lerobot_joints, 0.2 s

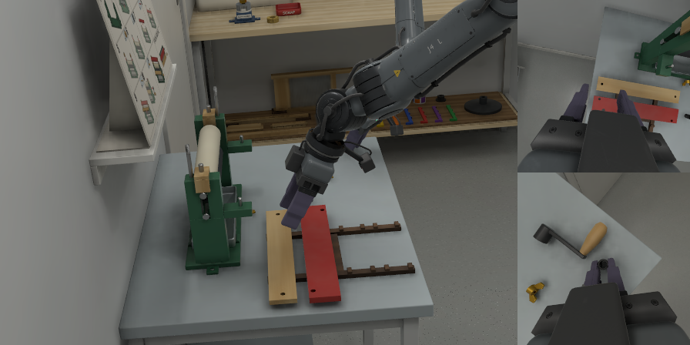R joints -36 28 -57 78 55 -28 69, 19 -290 786, 38 -32 -87, -64 -77 0, 17. L joints -59 45 -9 123 8 -35 41, 192 337 956, 47 0 -88, 1 -100 0, 54. Torso joints 674. Base. Camera 195 1562 1648, 3 -89 -45, -100 1 -9
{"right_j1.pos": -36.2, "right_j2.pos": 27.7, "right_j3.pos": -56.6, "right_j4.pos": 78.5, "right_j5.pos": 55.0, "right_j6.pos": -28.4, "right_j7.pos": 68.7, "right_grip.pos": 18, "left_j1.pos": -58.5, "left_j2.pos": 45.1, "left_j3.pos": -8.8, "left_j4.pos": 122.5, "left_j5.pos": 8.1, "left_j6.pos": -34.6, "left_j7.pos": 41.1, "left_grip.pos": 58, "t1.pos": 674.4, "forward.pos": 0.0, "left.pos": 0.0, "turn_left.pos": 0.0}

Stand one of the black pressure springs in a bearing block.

{"right_j1.pos": -37.5, "right_j2.pos": 29.3, "right_j3.pos": -56.6, "right_j4.pos": 82.4, "right_j5.pos": 56.5, "right_j6.pos": -29.5, "right_j7.pos": 66.8, "right_grip.pos": 0, "left_j1.pos": -58.4, "left_j2.pos": 45.0, "left_j3.pos": -9.0, "left_j4.pos": 122.5, "left_j5.pos": 8.1, "left_j6.pos": -34.6, "left_j7.pos": 41.0, "left_grip.pos": 58, "t1.pos": 674.5, "forward.pos": 0.0, "left.pos": -0.1, "turn_left.pos": 0.0}
